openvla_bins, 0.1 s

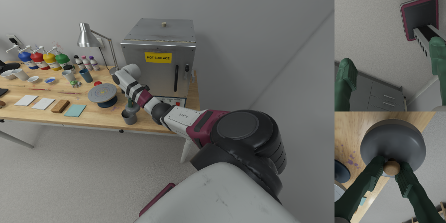R -215 -48 679, -26 61 75, 5 79 -62, 17. L -362 210 121, 0 62 78, 77 -50 40, 100. Camera 660, 0 -62 -78

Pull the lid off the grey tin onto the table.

143 128 135 127 136 139 0 128 128 128 128 128 128 255
